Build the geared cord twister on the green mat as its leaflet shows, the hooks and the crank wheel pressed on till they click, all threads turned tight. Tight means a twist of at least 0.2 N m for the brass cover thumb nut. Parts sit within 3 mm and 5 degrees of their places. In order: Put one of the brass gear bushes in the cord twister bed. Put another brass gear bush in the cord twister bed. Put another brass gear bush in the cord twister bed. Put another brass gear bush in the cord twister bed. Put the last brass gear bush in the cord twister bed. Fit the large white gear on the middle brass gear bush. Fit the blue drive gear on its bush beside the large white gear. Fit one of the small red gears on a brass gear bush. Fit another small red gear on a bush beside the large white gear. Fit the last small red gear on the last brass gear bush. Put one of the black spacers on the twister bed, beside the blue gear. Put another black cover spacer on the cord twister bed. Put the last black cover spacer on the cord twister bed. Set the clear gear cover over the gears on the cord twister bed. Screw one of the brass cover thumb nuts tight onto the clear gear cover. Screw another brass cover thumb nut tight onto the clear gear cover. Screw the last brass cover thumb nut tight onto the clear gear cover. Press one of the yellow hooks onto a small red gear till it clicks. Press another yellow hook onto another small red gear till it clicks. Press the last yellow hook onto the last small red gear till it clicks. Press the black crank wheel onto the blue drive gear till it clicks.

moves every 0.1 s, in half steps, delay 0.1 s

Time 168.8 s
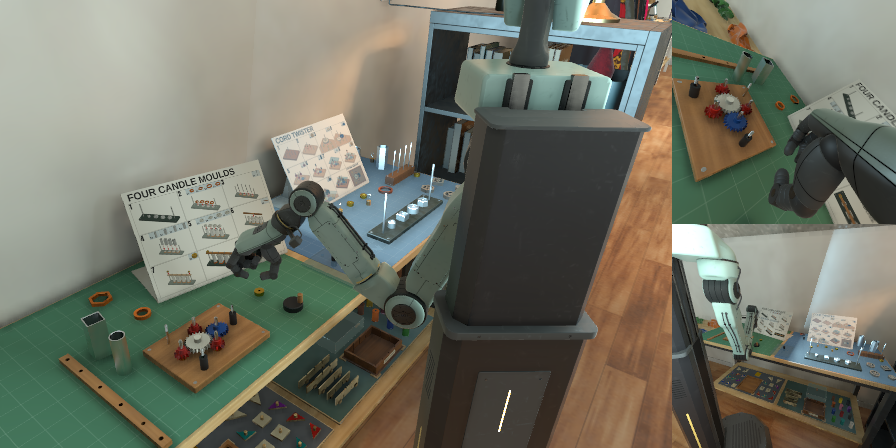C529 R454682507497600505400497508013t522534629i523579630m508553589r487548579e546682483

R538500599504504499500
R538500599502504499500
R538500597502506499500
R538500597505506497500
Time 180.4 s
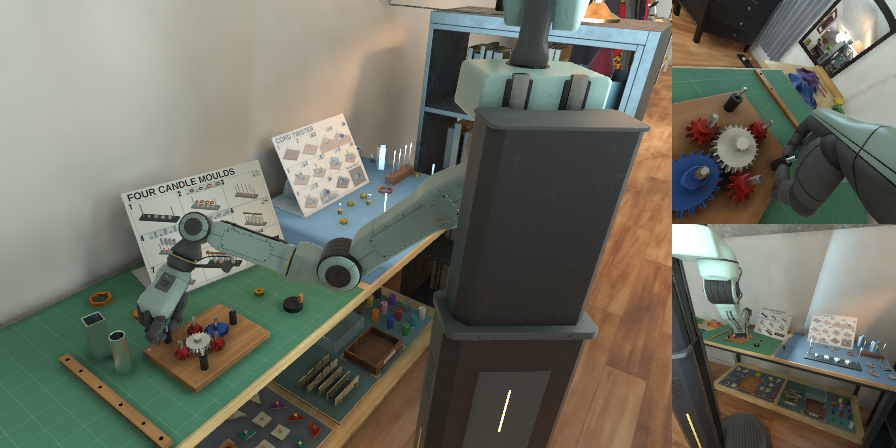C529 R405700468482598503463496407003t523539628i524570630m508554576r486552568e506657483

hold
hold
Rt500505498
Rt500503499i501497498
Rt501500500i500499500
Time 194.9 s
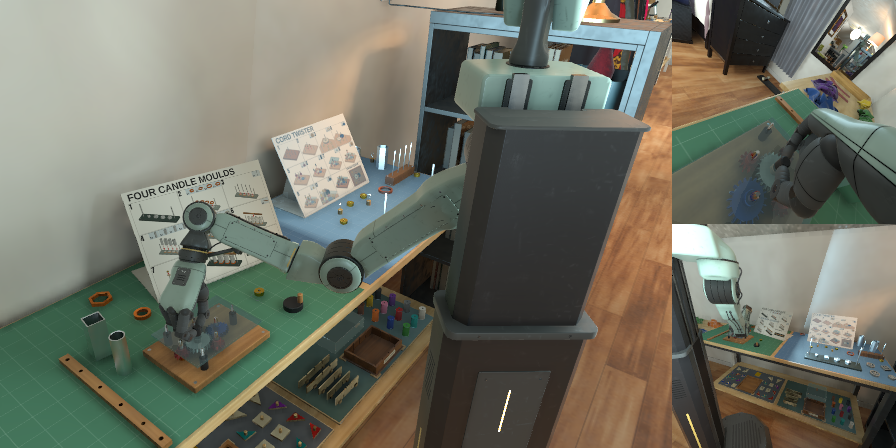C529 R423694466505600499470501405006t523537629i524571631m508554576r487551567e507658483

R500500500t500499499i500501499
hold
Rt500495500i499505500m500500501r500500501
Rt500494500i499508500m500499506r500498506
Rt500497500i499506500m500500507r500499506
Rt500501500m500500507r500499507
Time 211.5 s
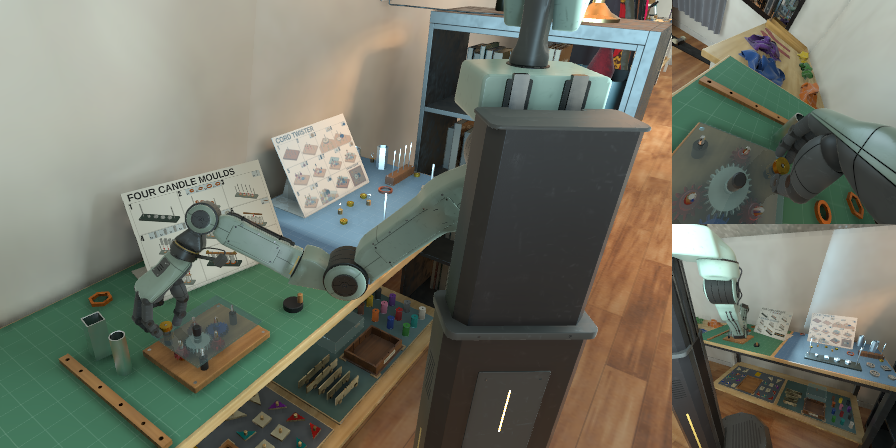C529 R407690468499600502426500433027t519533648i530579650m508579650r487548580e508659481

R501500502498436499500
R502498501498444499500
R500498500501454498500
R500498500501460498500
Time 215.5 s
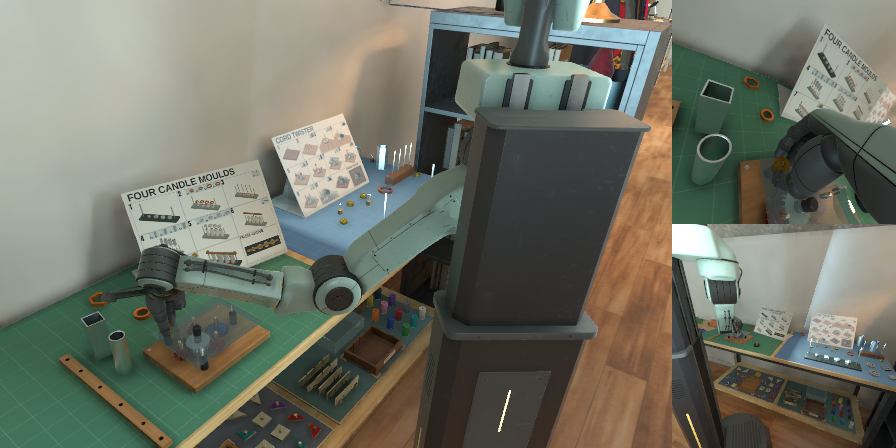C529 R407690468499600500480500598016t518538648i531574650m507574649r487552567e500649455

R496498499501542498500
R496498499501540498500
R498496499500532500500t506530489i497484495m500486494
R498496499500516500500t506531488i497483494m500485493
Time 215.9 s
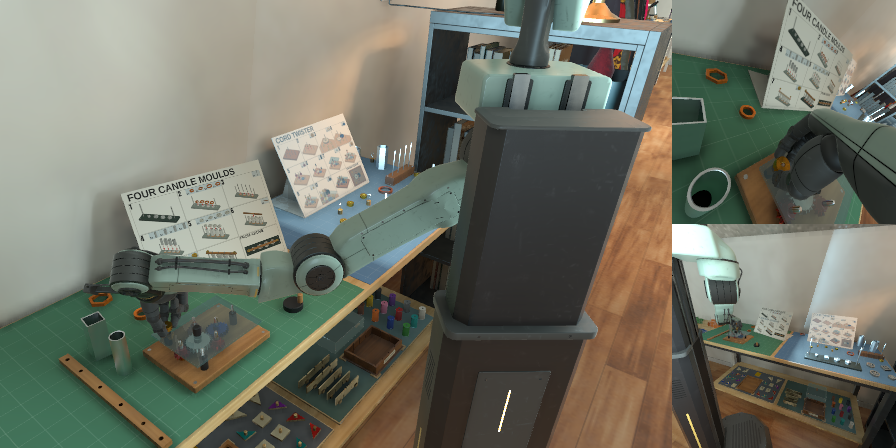C529 R407690468499600500514500599016t518539648i531574649m507574649r487552567e491636453

hold
Rt505530488m500486493
hold
Rt502517495i498491497m500492497
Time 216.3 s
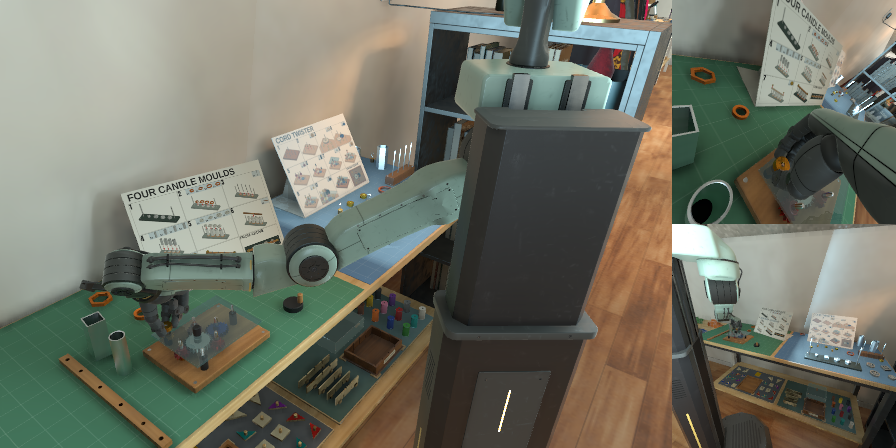C529 R407690468499600501521500598016t519539648i531574650m508574649r487552567e489632453

R498496501498496499500t500502500i500499500m500499500
R498498499498494499500t500499500i500501500m499500500
R498498499500494500500
R498498499500486500500t500500499i500501500m500500499
R498500499500470500500i500501500m500501500
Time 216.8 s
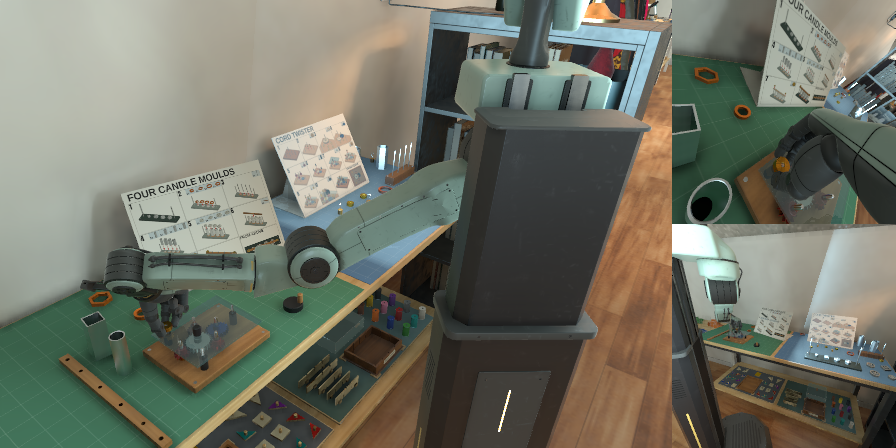C529 R406690468499600500518500598020t519536649i531576650m507576650r487552567e490633454

R501500498500458500500t500497500i500503500m501503500
R502498499500456500500
R502500501502452501500m500502499
R502502501502442501500m500501499
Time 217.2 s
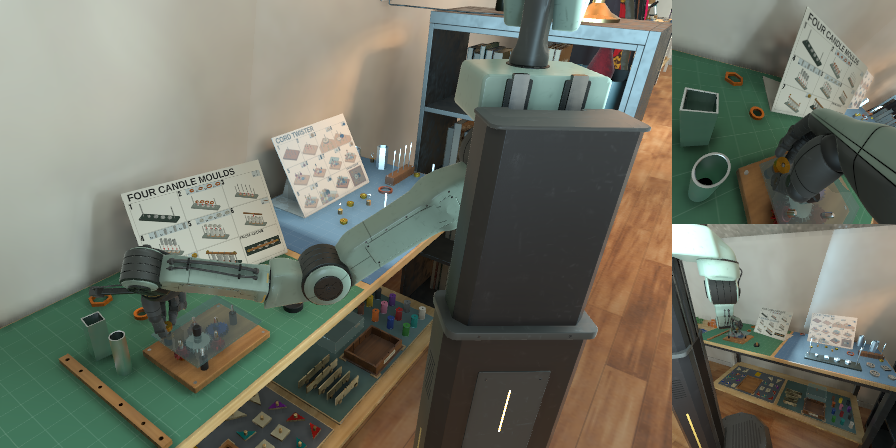C529 R406690467500600500490500600025t519534648i531578650m508579650r487552567e497645455

R502502501500432500500m500500499r500499501
R502500501500428500500m500499500r500498506
R502500501500424500500t501500500r500497508
R502502501500424500500m500500501r500497508
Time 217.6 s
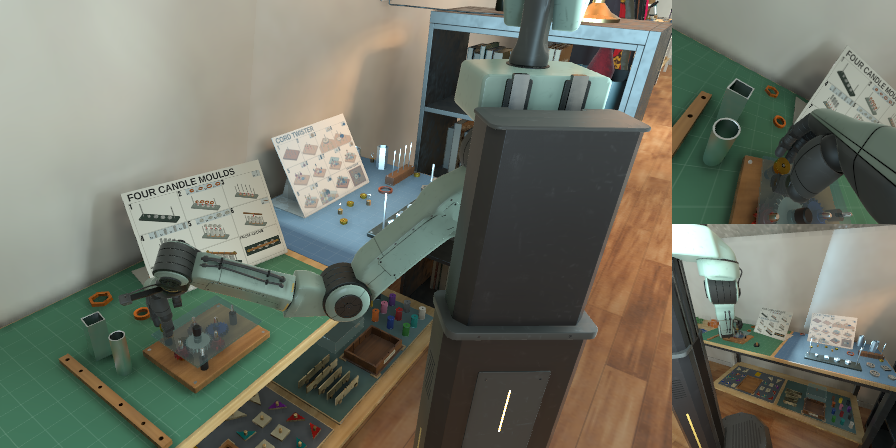C529 R406690467500600500443500582027t519533648i531579650m508579649r487551569e508659459

R502502501500424500500r500499506
R501500502498424499500r500500504
R501500502498426501500
R501500502498428501500
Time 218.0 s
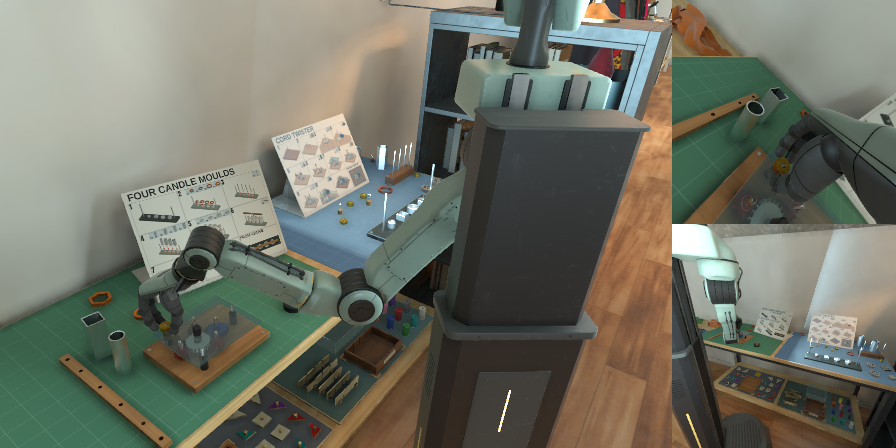C529 R407690468500600501407500536027t519533648i531579650m508579650r487548578e515666466

R501502502498428499500r500500501
R499500502498428499500
R498500501498428499500
R499500502497428497500
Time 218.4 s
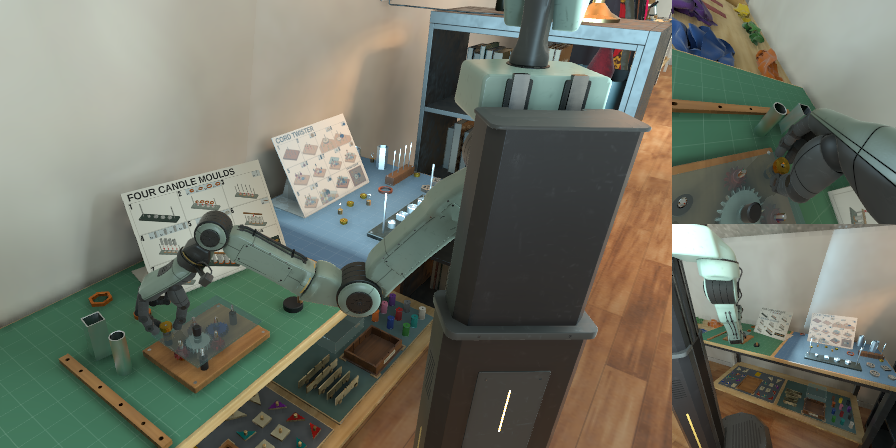C529 R407690468499600501402500481027t519533648i531579650m508579650r487548580e515666474

R499500502497426497500
R499500502498426499500
R499500502498430499500
R500498500499432498500
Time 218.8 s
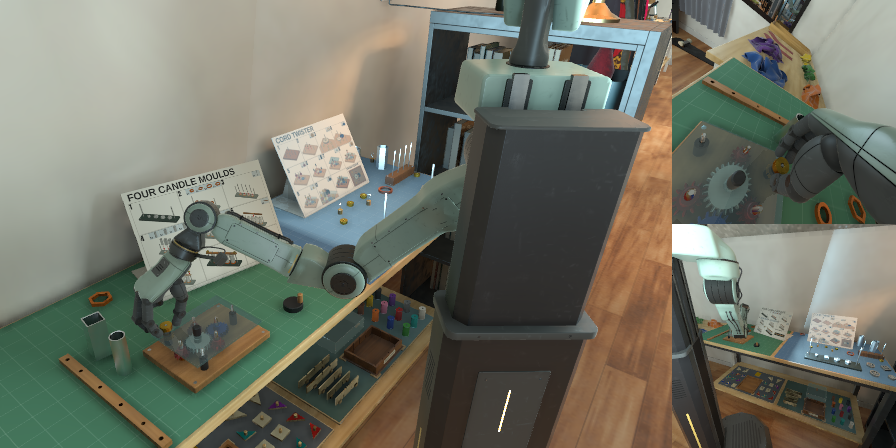C529 R407690468499600501428500431027t519533648i531579650m508579650r487548580e507658481

R500498500499436498500
R500498500498448499500
R502498501498458499500
R500498500501460498500
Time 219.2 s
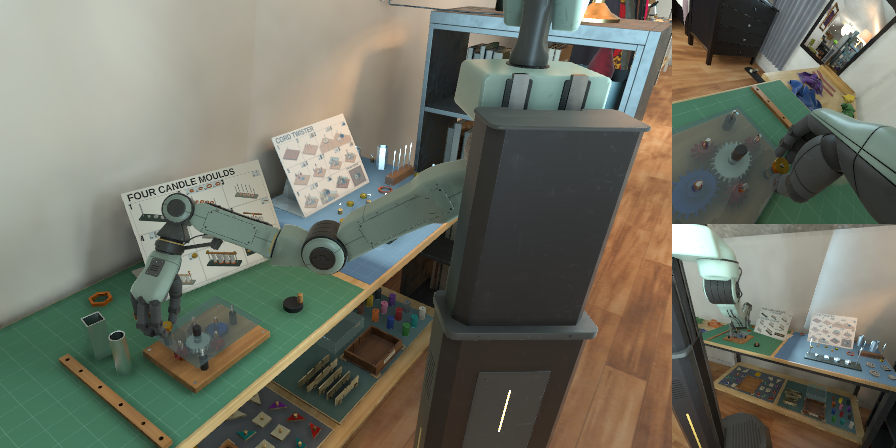C529 R407690468499600500467500405027t519533648i531579650m508579650r487548580e496645485

R499498502501460498500
R500498500500470500500
R500500500500486500500
hold
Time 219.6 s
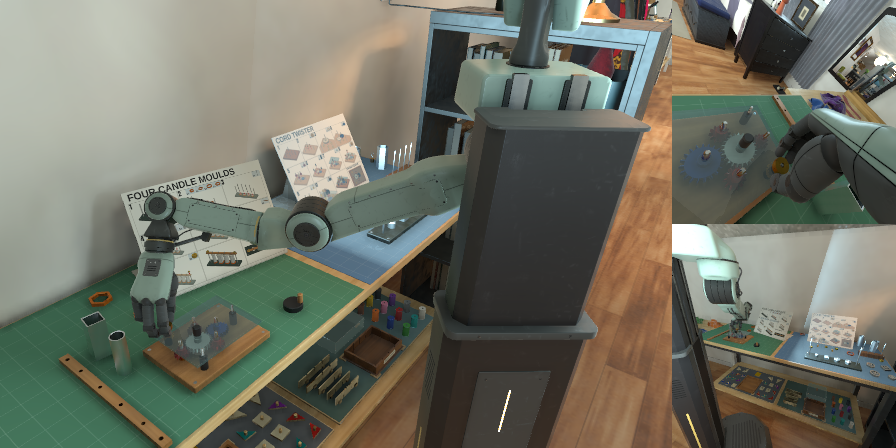C529 R407690468499600500495500400027t519533648i531579650m508579650r487548580e488631486

hold
R500498500500504500500t500501500i500498500m500498500
R500498500500506500500t500504500i500494500m500495500
R502500501500506500500m500495500
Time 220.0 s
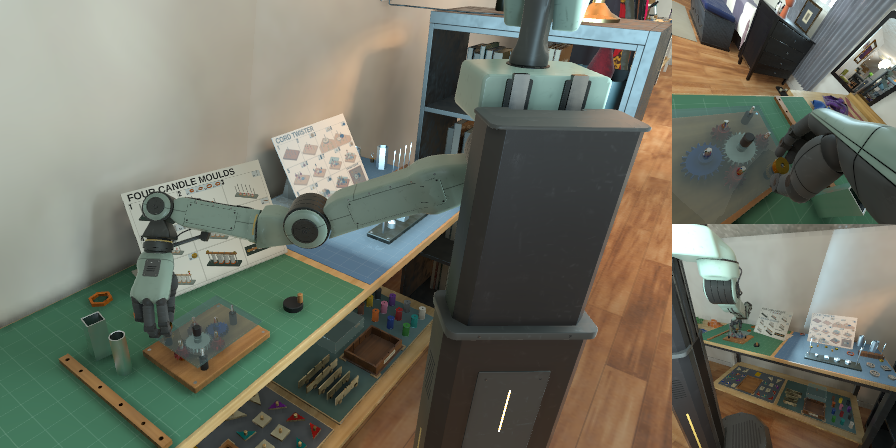C529 R407690468500600500496500400026t519533648i531579650m508579650r487548580e488631486

R502500501500504500500t500504500i500495500m500495500
R502500501500506500500t501505499i499496499m500497499
R500500500500508500500t502519494i498490496m500491496r500500497
R500500500500522500500t503526491i498487495m499488494r500500496
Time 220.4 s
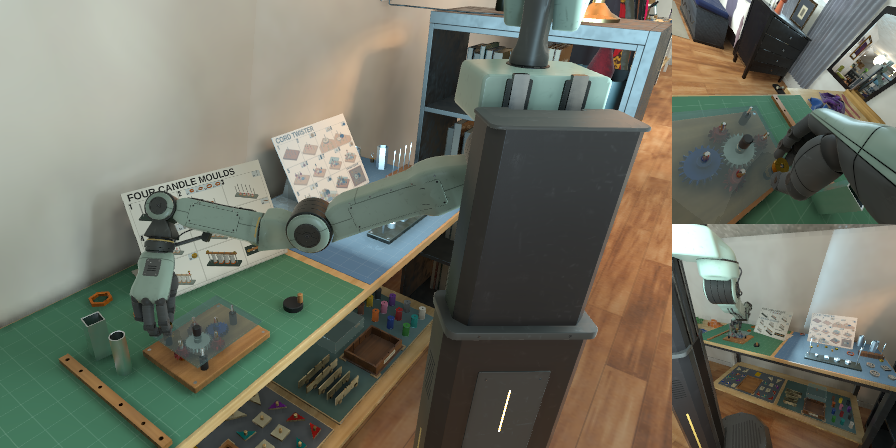C529 R407689468500600500492500400019t519536649i531574651m508575650r487548580e489633486

R500500500500538500500
R502500501500544500500t503528490i497485495m499487494r500500497
R501500498500546500500t504533487i497483494m500484493r500500497
R501500498500556500500t505536485i496481493m500482492r500500497
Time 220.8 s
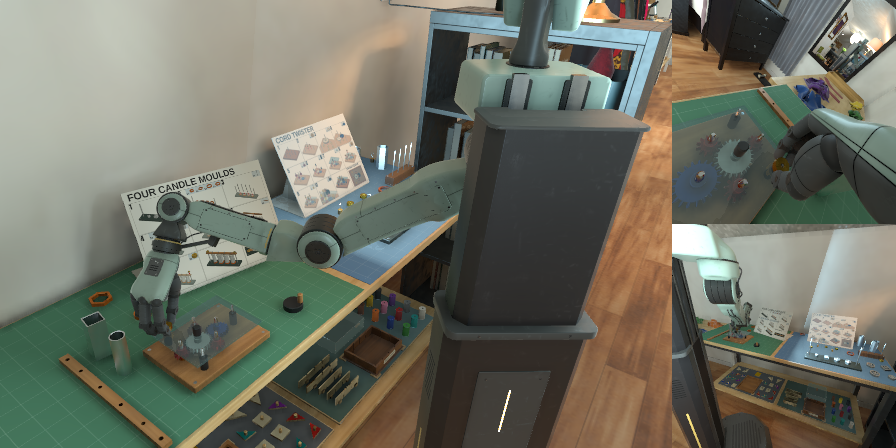C529 R407690468500600500467500405016t519538648i531573650m507574649r487548575e496644485

R501500498499566502500m499483492r500501497
R502500499499570502500t505533487i497483494m498484493r500501497
R501500498500574500500t505531487i498484494m499485493r500501497
R501500498500574500500t504529489m500486494r500501497
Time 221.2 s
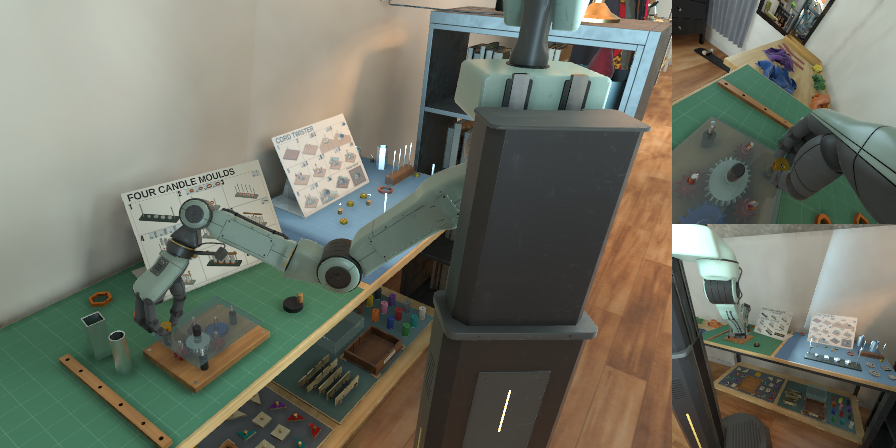C529 R407690468500600500427500432016t519538648i530573650m507574649r487549571e507658481

R501500498502572501500t504527490i497486495m500487494
R501500496502572501500t504526490r500501498
R501500496500572500500t504525492i497487496m499488495r500502499
R499500498500572500500t504524492
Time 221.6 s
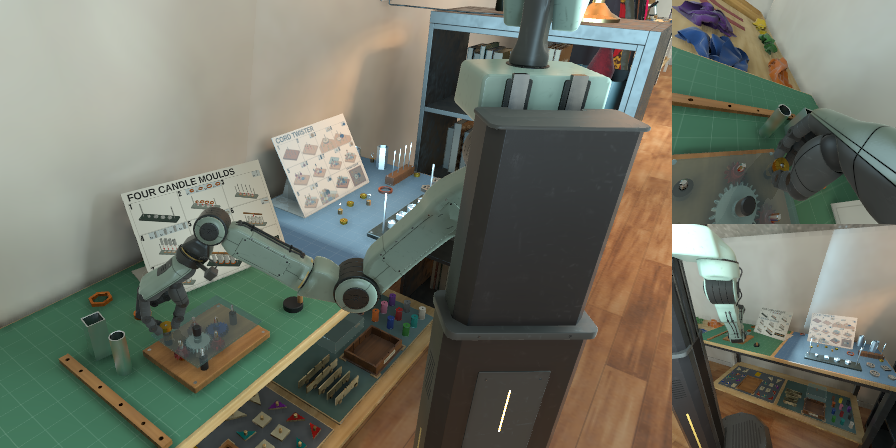C529 R407690468500600500402499482016t519538648i531573650m508574650r487550568e515666475

R499500498502572499500
R499500498502572499500t504524492
R499500498502572499500
R499500498502574499500
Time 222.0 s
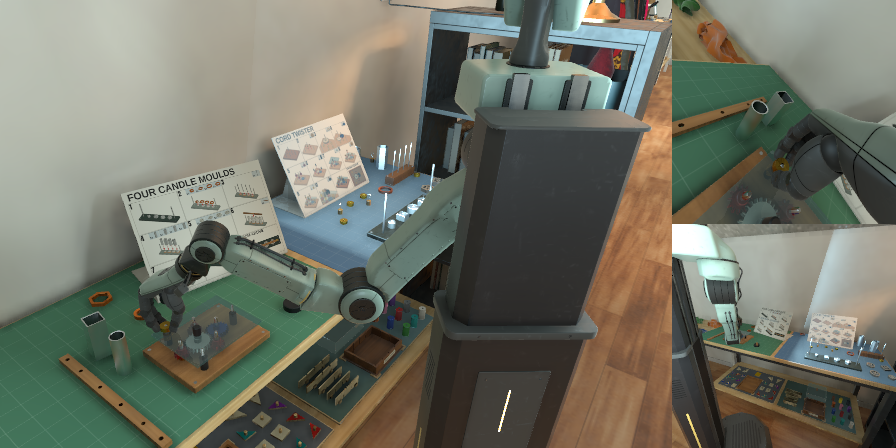C529 R407690468499600499407500537016t519538648i531573650m508574650r487552568e516666467

R499500498501576498500
R499500498501578498500
R499500498502574499500
R499500498502570499500
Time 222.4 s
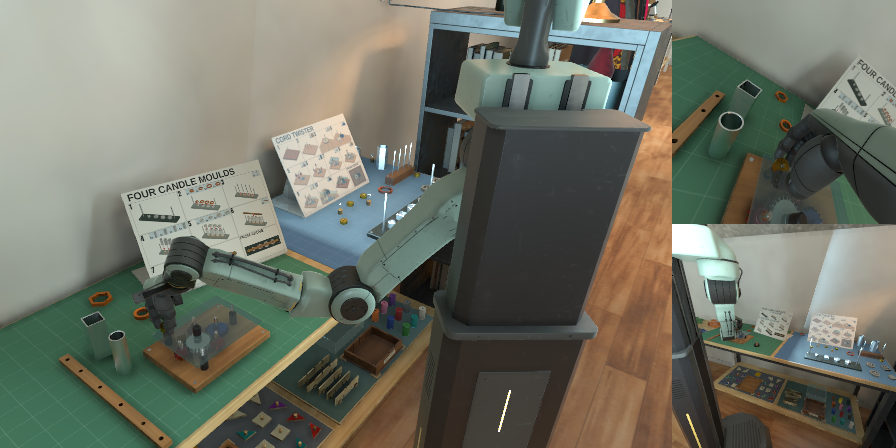C529 R407690468499600499443500582016t519537648i531573650m508573649r487552568e509659460

R499500498501568498500
R499498498501558498500
R499498498501546496500
R499500498499542498500
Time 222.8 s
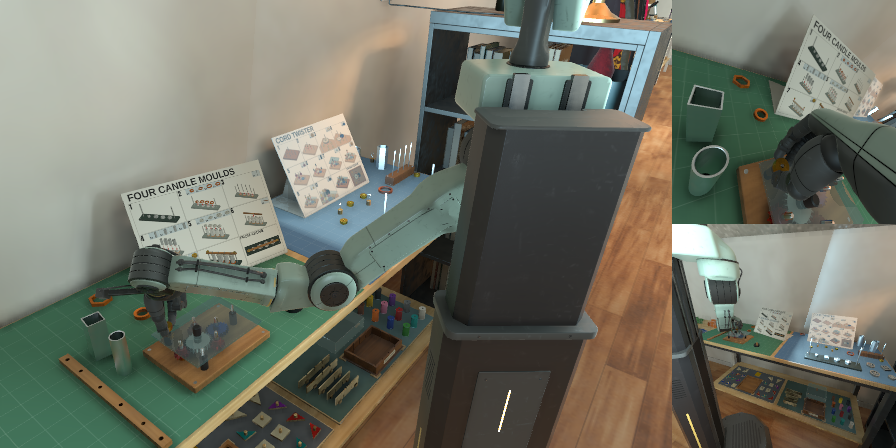C529 R406690468498600500490500600016t519537648i531573650m508574650r487552568e498646455

R499500498499542498500
R498498499499532498500
hold
hold
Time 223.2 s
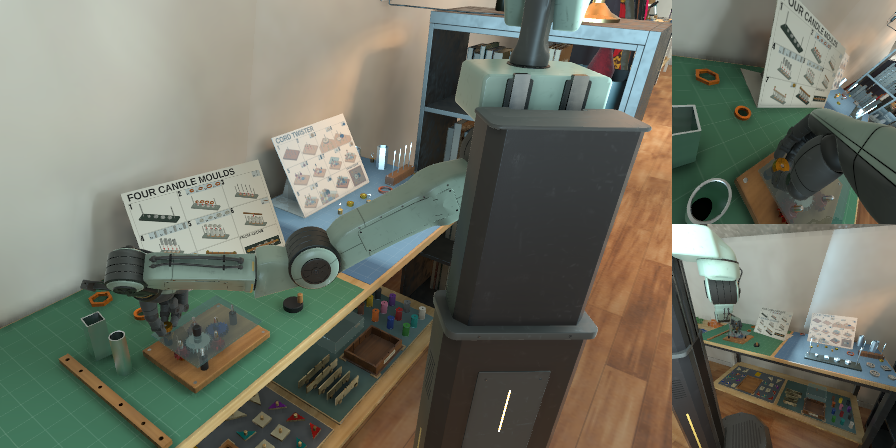C529 R406690468499600500520500598016t519538648i531573650m508574650r487552568e489633453

hold
Rt504518495i499490497m500491497
R499500498501496498500t501506499i500497499m500497499
R499500498501494498500t500499500i500501500m500501500
R499500498498490499500
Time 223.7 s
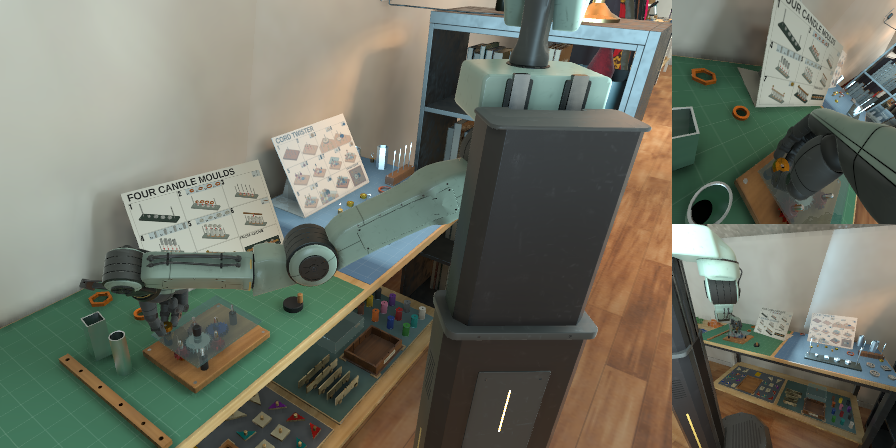C529 R406690468499600501520500598017t519537649i531573650m508574650r487552568e489632453

R499500498498476499500i499500500
R501500498501462498500t500499500i499500500m500500499
R502500499501454498500t500497500i500503500m500502500
R502500499500452500500t500496499i500504499m500503499
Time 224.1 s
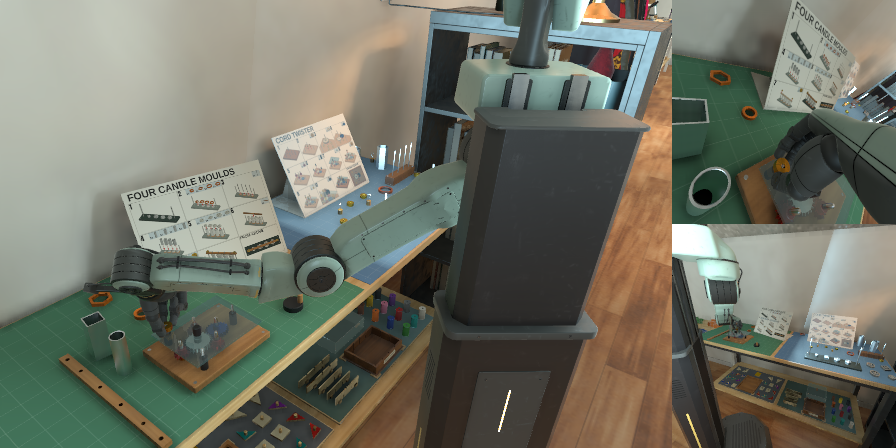C529 R406690468500600500503500600021t519536648i531575651m508576650r487552568e494640454

R500502500500446500500m500503499
R502502501500436500500t500499500i500501500
R502502501500428500500i500501500m500500501r500499502
R504500501500424500500t501501501m500499501r500497507
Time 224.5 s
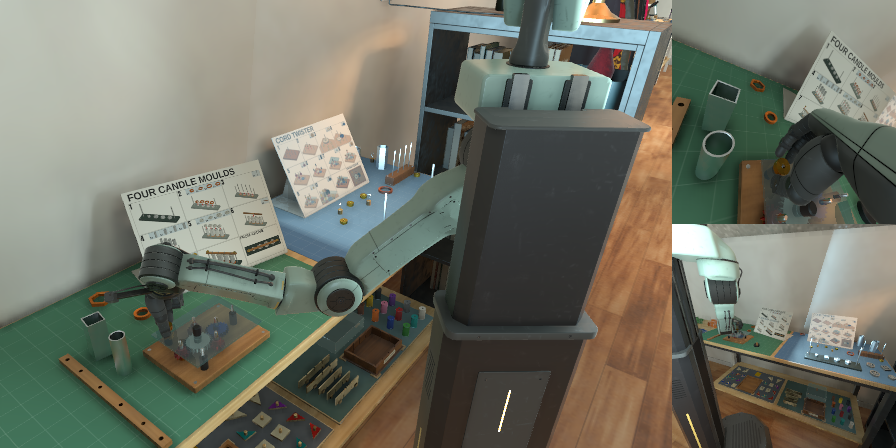C529 R406690467500600500461500592028t518532648i531579650m508580649r487552568e504654457

R502500501500424500500r500497508
R502502501500424500500r500498508
R502502501498424501500
R501502502498426501500r500500503
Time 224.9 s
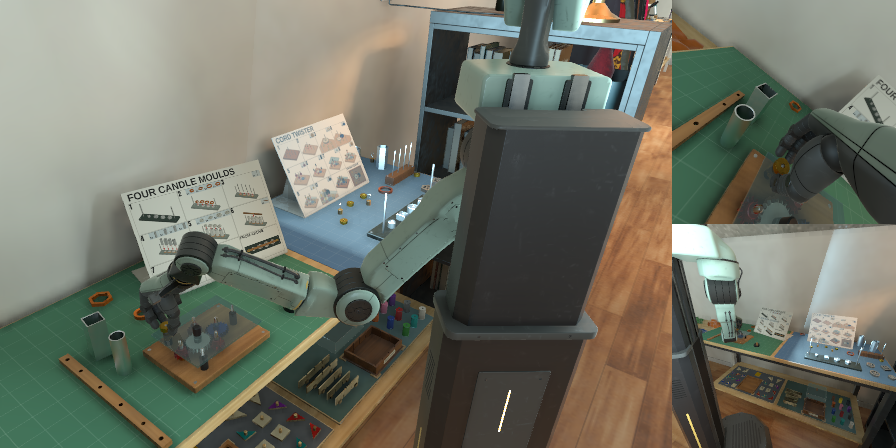C529 R407690468500600501416500554027t519533649i531579650m508579650r487549576e514664464

R499500502498428499500
R500502500498428499500r500500501
R500500500498428499500
R501500502498428499500
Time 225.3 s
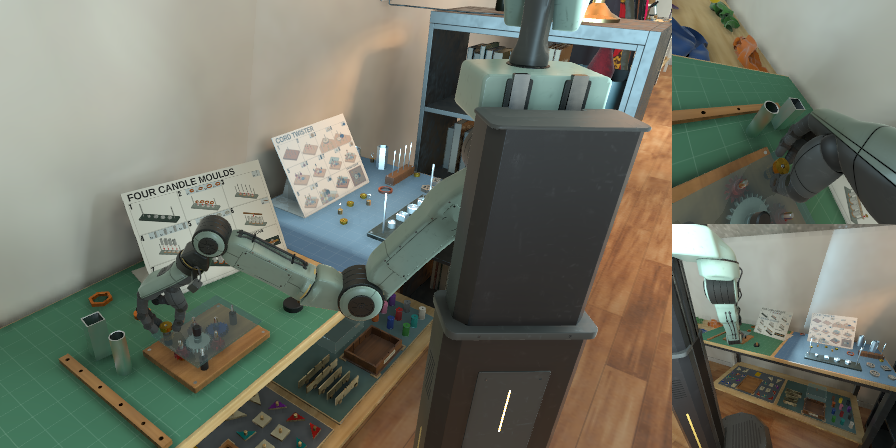C529 R407690468500600501400500501027t519533649i531580650m508579650r487549579e516667471

R501500502498428499500
R499502502498426499500
R499502502497426497500
R499500502497428497500
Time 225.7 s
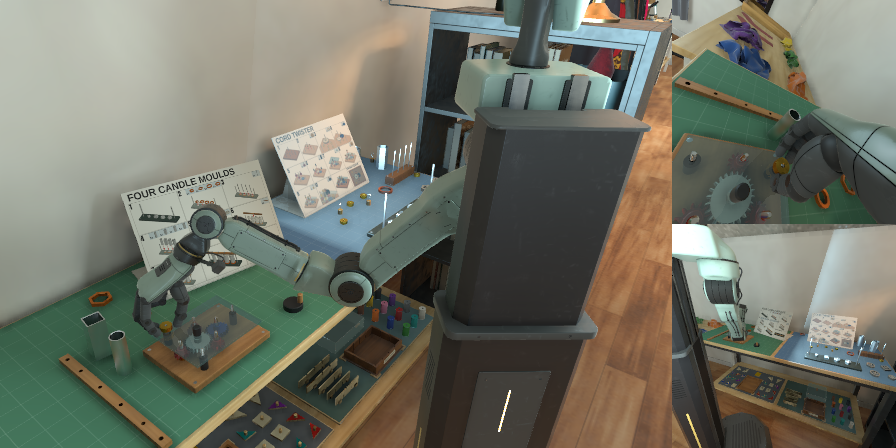C529 R407690468499600502415500447027t519533649i531580650m508579650r487548579e511662479

R499498502499430498500
R499498502499434498500
R500498500499442498500
R502498501498454499500
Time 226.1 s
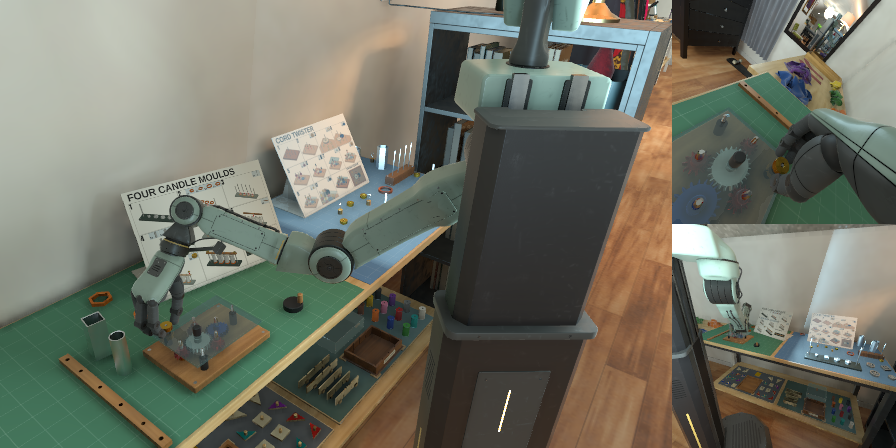C529 R407690468499600501455500411027t519533649i531580650m508579650r487548579e499649484

R502498501498460499500
R500500500501460498500
R498498499500464500500
R500498500500480500500
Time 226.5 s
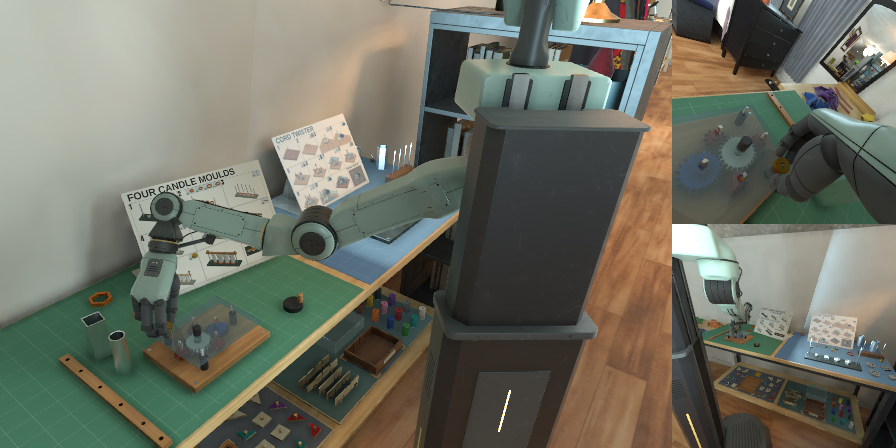C529 R407690468500600500488500401027t519533649i531580650m508579650r487548579e490635486

hold
hold
hold
R500500500500502500500t500502500i500498500m500497500
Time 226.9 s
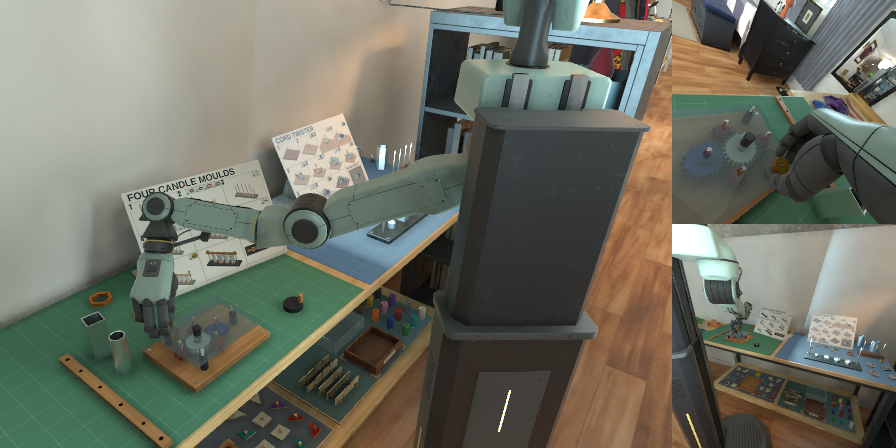C529 R407690468500600500497500400027t519533649i531580650m508579650r487548579e487630486

R500500500500504500500t500505500i500495500m500495500
R500500500500506500500t500505500m500494500
R500500500500506500500t500505500i500495500
R502500501500506500500t501507498i500497499m500497498
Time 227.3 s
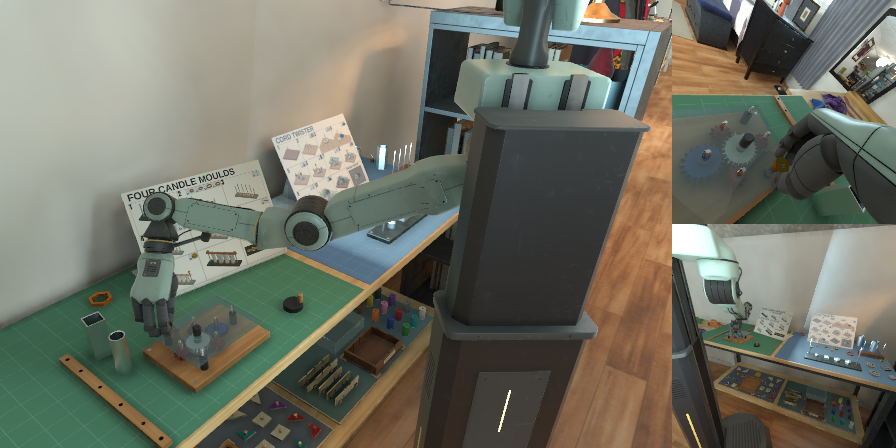C529 R407690468500600500494500400020t519536649i531576650m508575650r487548579e488632486

R502500501500508500500t502521493i498491497m500490495r500500497
R500500500500522500500t504533486i497485494m499484492r500500496
R501498498500538500500t505535485i497484494m499483492
R501498498500544500500t505535485i498483494m499482492r500500497
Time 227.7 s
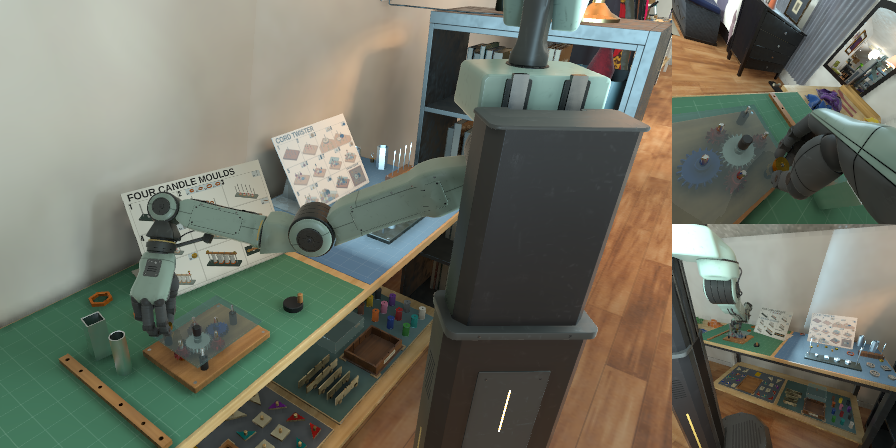C529 R407690468500600500484500401016t519538648i530574650m508574650r487549577e491637486

R501498498500546500500r500500497
R501498498499556502500r500500497
R501498498499566502500t504532486i497485494m499484492r500501497
R501498496500572500500t503530488i497486495m500486493r500501497
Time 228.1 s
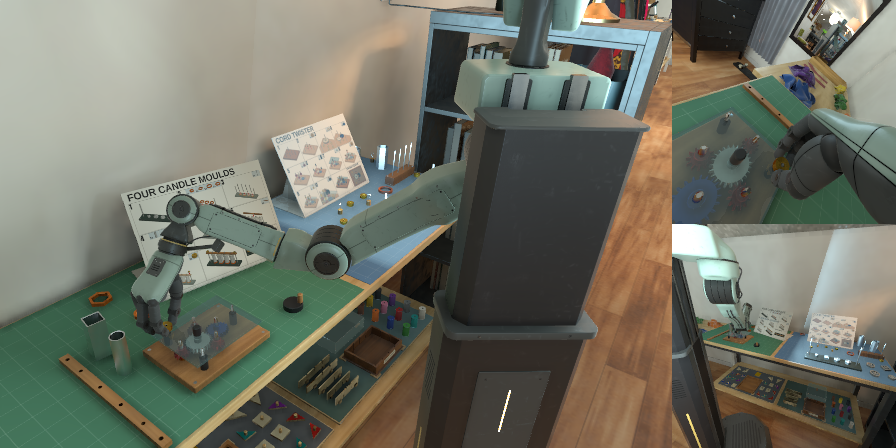C529 R407690469500600500448500414016t520539648i531574649m508573650r487549573e501651484

R501498496500574500500t503528489i497487495m500486494r500501497
R499498496502574501500r500501497
R499498496502574501500
R501498496501572502500t504529489r500502498
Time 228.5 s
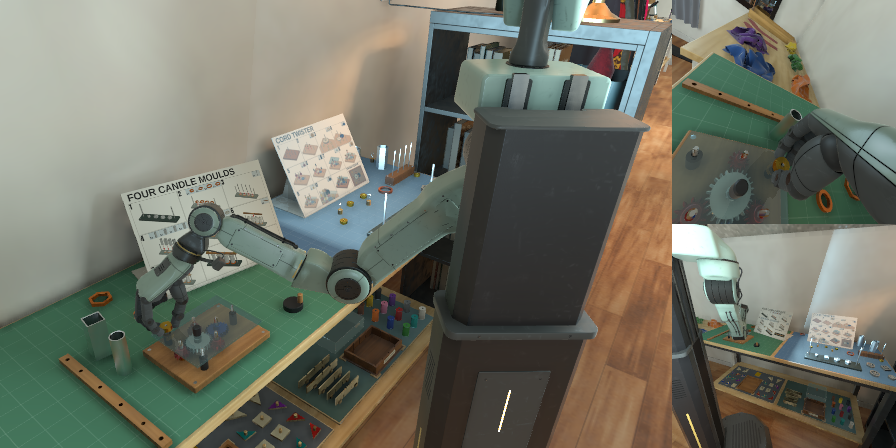C529 R407690468500600500411500455016t519538648i531574649m508574650r487550569e512663478

R499498496502570501500
R499498498500572500500
R499498498500572500500
R499498498502572501500
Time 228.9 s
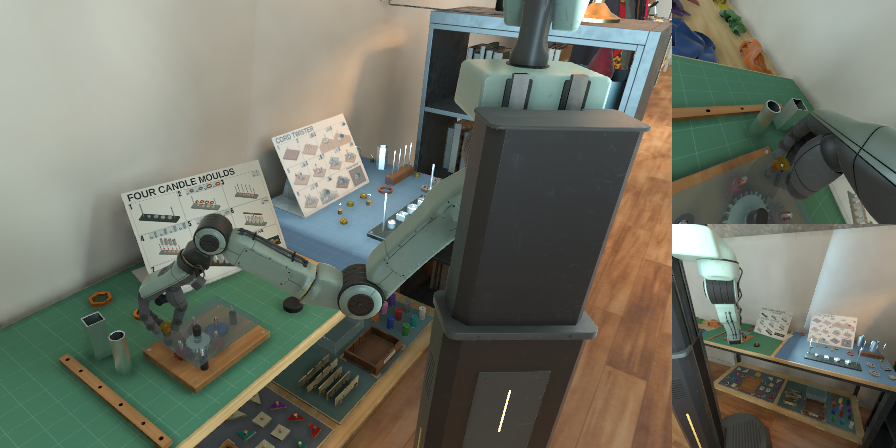C529 R407690468500600499400500510016t519539648i531574649m508574650r487552567e517667471

R497498497502574499500t505530488i498486495m499485493
R497498497502574499500
R497498497502576499500
R497498497502578499500
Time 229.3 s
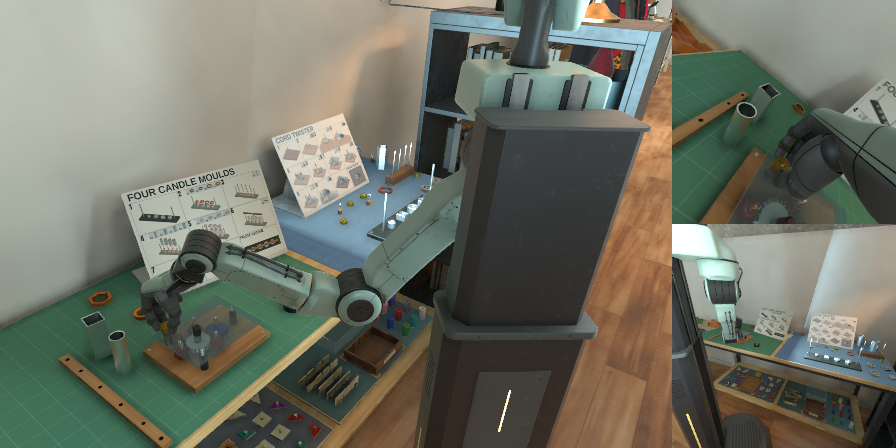C529 R407690468500600499421500561016t519539648i531574649m508574650r487552567e513664463

R497498497502576501500
R496498499500572500500
R496498499501566498500
R498496499501556498500
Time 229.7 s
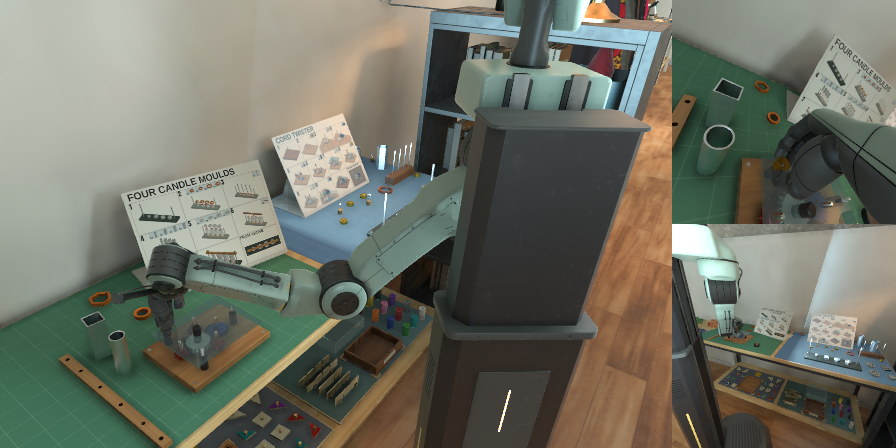C529 R407690468499600499468500595016t519539648i531574649m508574649r487552567e503653457

R498496499501546498500
R496498499501542498500
R496498499500540500500
R498496499500532500500
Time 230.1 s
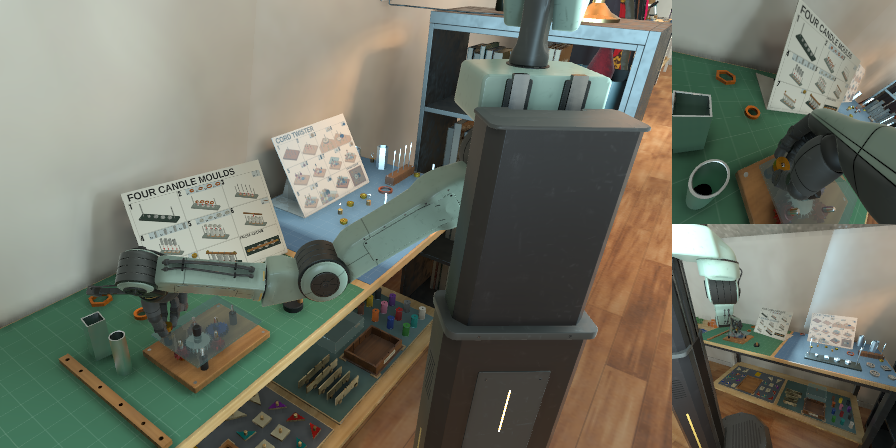C529 R406690468499600500506500600016t519539648i531574649m507574650r487552567e493640454

R498496499501516498500
hold
hold
R498496499498498499500t504525491i498488496m500487494
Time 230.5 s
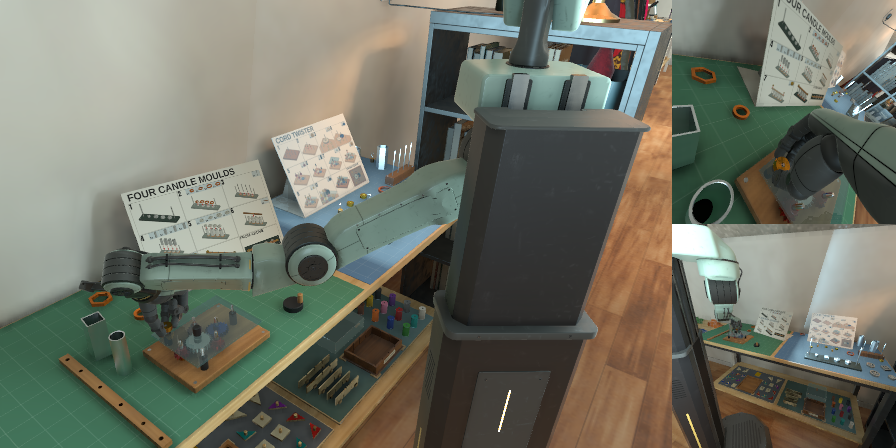C529 R406690468500600501521499598016t519539648i531574649m507574650r487552567e489632453

R498498499498496499500t501510497i499495498m500495498
R498498499500494500500t500499500i500501500m499500500
R498498499500490500500m500501500
R498498499500476500500
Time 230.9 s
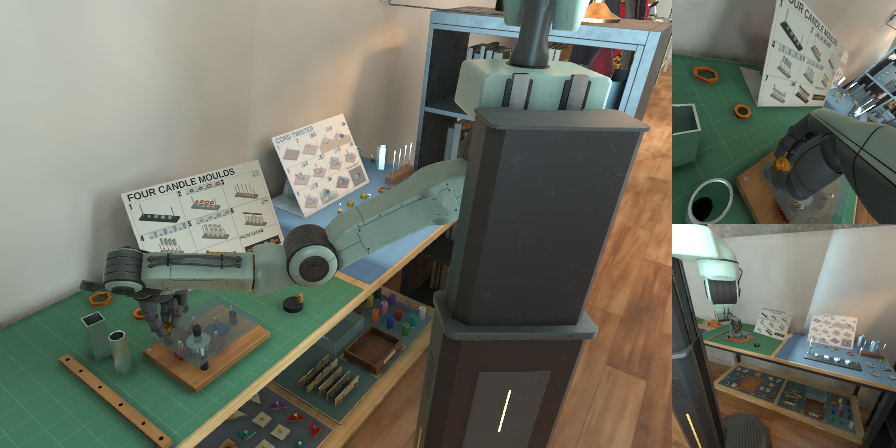C529 R406690468500600500519500598018t519537648i531575649m507575650r487552567e489633453

R500498500500462500500t500500499i500501500m500501500
R502500501500456500500t500498500i500502500m500501500
R502500499500454500500t500497500i500503500m500502499
R502502501500446500500i500502500
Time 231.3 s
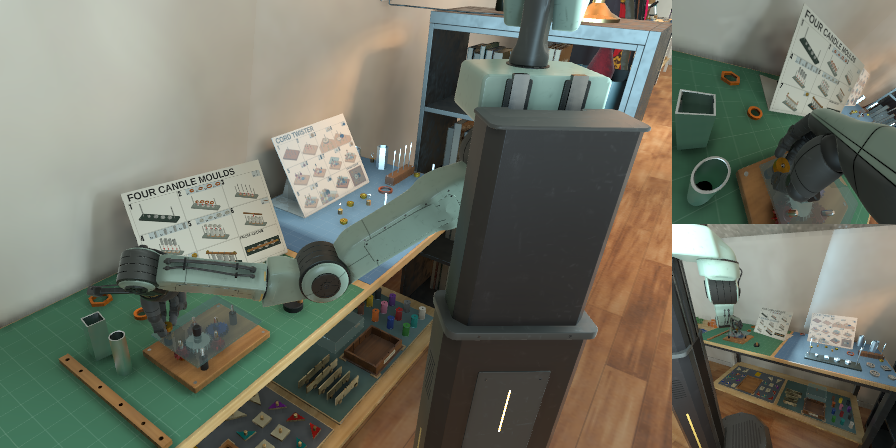C529 R406690468500600500494500600022t519536648i531577649m507577650r487552567e496644454

R502502501500436500500t500499500i500499500m500501499
R502500501499430502500t500499500i500499500r500499502
R502500501499426502500r500498506
R502502501500422500500i500501501m501500501r500499506
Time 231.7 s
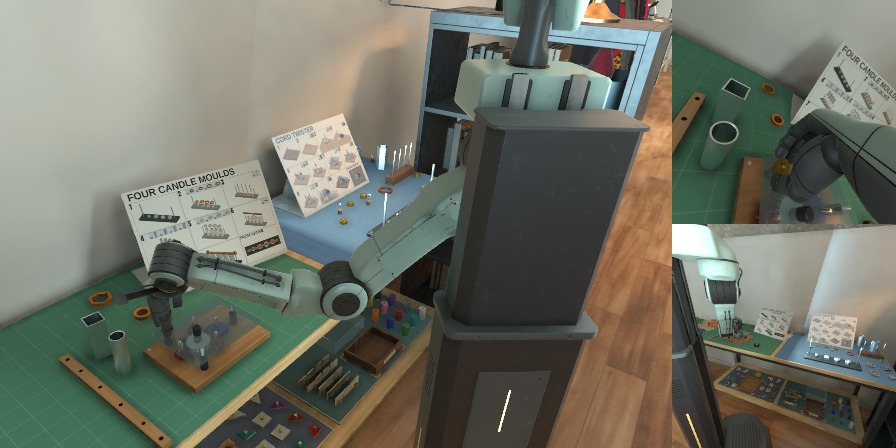C529 R406690467500600500448500586025t519534648i531578649m507579649r487552568e507657458

R502502501500422500500r500499507
R501502502499426502500r500499506
R501500502499426502500t501500501r500498505
R502500501498426499500r500499503
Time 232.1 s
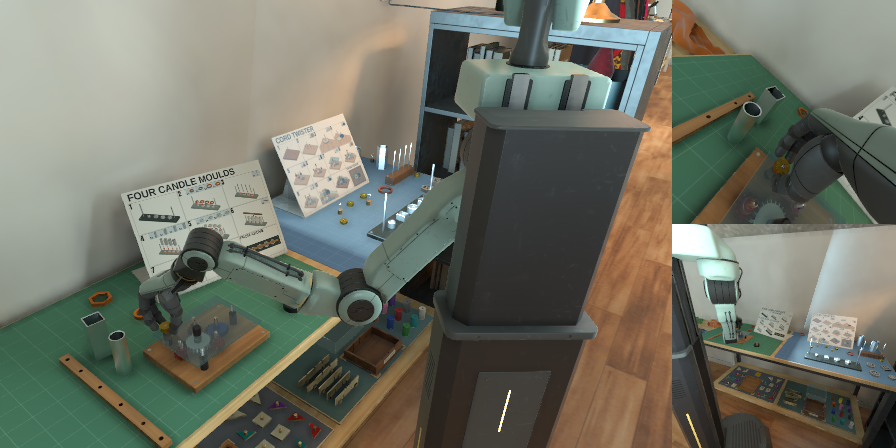C529 R407690468500600501409500542026t519533648i531579650m508579650r487550576e515666466

R502502501498428499500
R499500502498430499500
R499500502498428499500
R499500502498428499500
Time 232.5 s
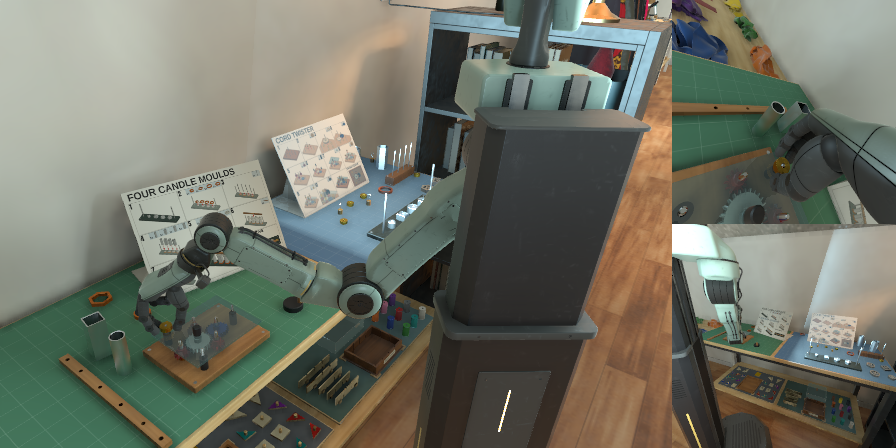C529 R407690468499600501401500487026t520533649i531579650m508579650r487548579e516666473

R499500502496428499500
R499500502497426497500
R499500502499426498500
R499500502499430498500
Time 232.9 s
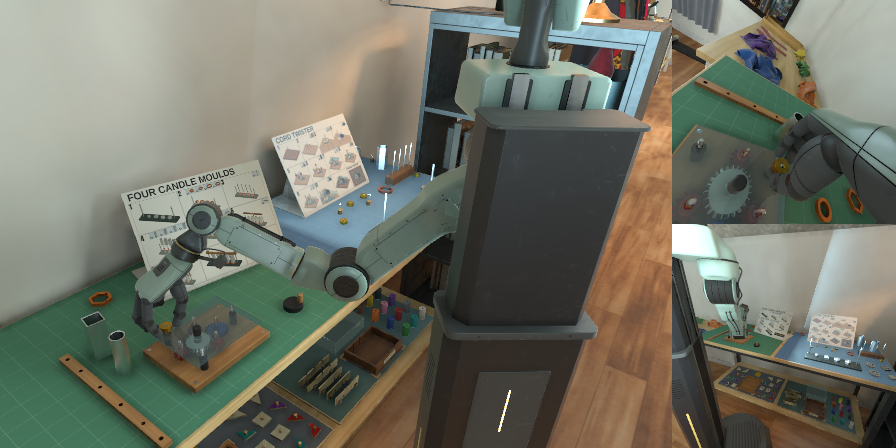C529 R407690468499600501424500435026t520533649i531579650m508579650r487549579e508659480

R499500502499434498500
R500498500499444498500
R502498501498454499500
R502498501498460499500
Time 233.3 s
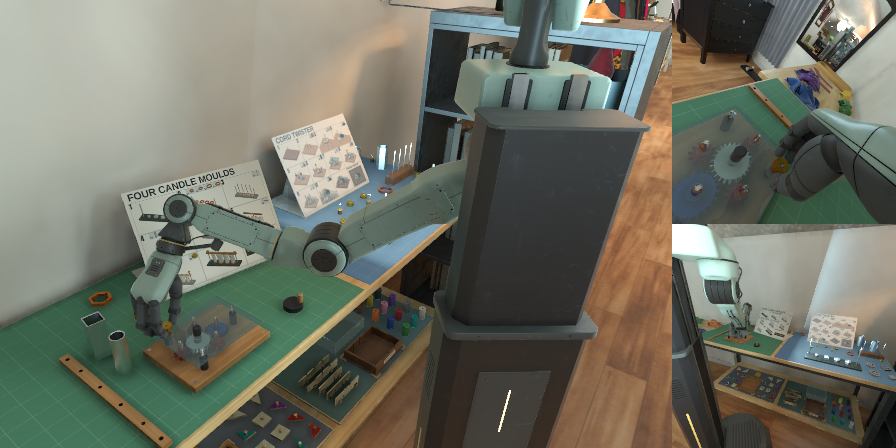C529 R406690468500600501464500407026t520533649i531579650m508579650r487549579e497646485

R500498500501462498500
R500498500500464500500
R500498500500478500500
hold
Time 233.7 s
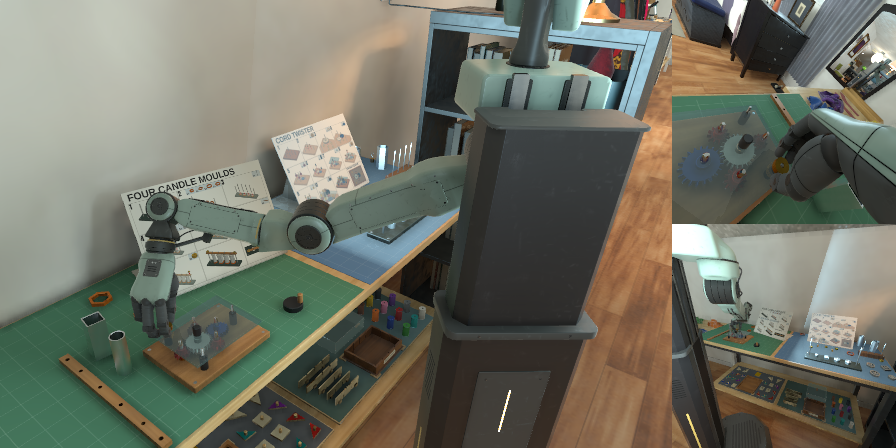C529 R407690468499600500494500400026t520533649i531579650m508579650r487549579e488632486

hold
hold
R500500500500502500500t500504500i500495500m500496500
R500500500500504500500t500506500i500493500m500494500
